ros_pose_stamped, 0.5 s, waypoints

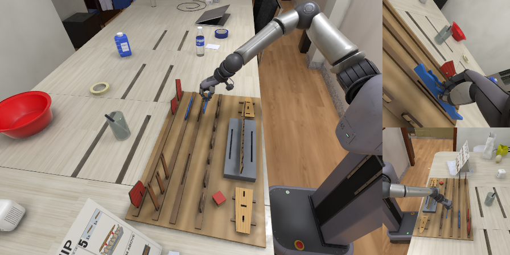R 578 -238 130, 1 -2 -100, 100 -9 1, 0, tips 12 33 105, 20 46 105, 5 45 106, -9 34 50. Base. Camera 536 488 711, 12 -68 -73, -99 -12 -5
pose: {position: {x: 0.5778, y: -0.2377, z: 0.1303}, orientation: {x: 0.737, y: 0.676, z: -0.001, w: 0.010}}
gripper: {position: 0.0004}
thumb: {thumb_x: 0.0125, thumb_y: 0.0327, thumb_z: 0.1050}
index: {index_x: 0.0201, index_y: 0.0461, index_z: 0.1051}
middle: {middle_x: 0.0055, middle_y: 0.0453, middle_z: 0.1058}
ring: {ring_x: -0.0086, ring_y: 0.0339, ring_z: 0.0502}
base: {forward: 0.0000, left: 0.0000, turn_left: 0.000}

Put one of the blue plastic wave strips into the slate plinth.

pose: {position: {x: 0.4661, y: -0.1304, z: 0.1489}, orientation: {x: 0.734, y: 0.679, z: -0.004, w: 0.026}}
gripper: {position: 0.0001}
thumb: {thumb_x: 0.0134, thumb_y: 0.0457, thumb_z: 0.1007}
index: {index_x: 0.0187, index_y: 0.0410, index_z: 0.1031}
middle: {middle_x: 0.0045, middle_y: 0.0363, middle_z: 0.1018}
ring: {ring_x: -0.0086, ring_y: 0.0356, ring_z: 0.0469}
